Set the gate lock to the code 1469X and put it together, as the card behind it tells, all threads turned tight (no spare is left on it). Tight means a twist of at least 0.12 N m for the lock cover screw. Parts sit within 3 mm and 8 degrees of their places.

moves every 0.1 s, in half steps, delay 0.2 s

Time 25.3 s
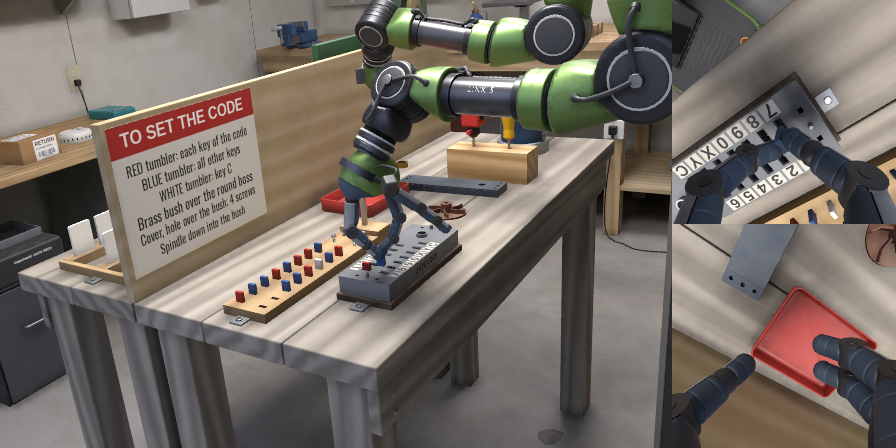C519 R516579627500600500506500400044t500469645i512530646m488530646e594531569 L506597500507600495403506474046t500507644i512397628m488492644e584531451

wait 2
L503500498
L503504498
L504508500
L504512500
L503514501
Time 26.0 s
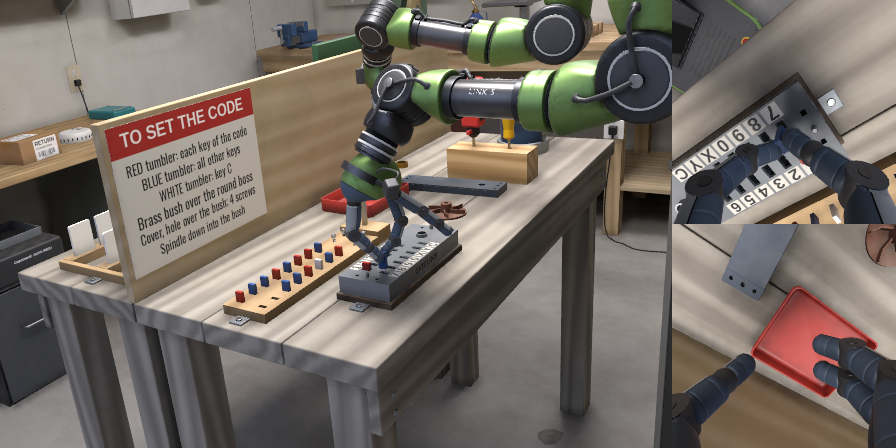C519 R516579627500600500506500400044t500469645i512530646m488530646e594531569 L506598500507600495404506474046t500507644i512397628m488492644e584531451

L502514499
L502512499
hold
hold
hold
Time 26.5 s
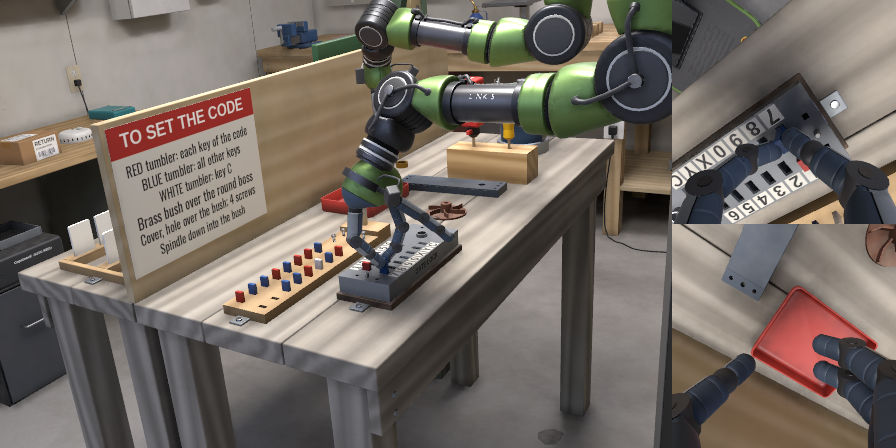C519 R516579627500600500506500400044t500469645i512530646m488530646e594531569 L507600500507600495403506474046t500507644i512397628m488492644e584531451

hold
Lt500506502m500497500
Lt500509502
Lt500509502m500497499
Lm500496499
Lt500499500m500495502
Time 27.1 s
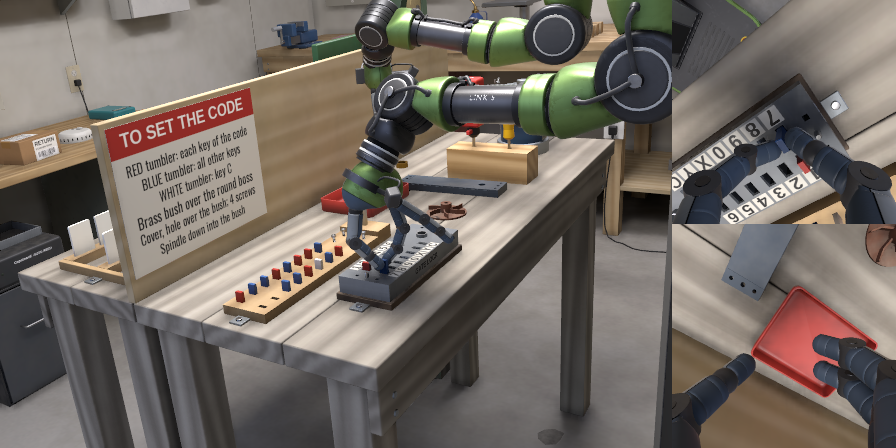C519 R516579627500600500506500400044t500469645i512530646m488530646e594531569 L507600500507600495403506474053t500513646i512397628m488490644e584531451

Lt500496499m500497502
Lt500495499
Lm500499501
hold
hold
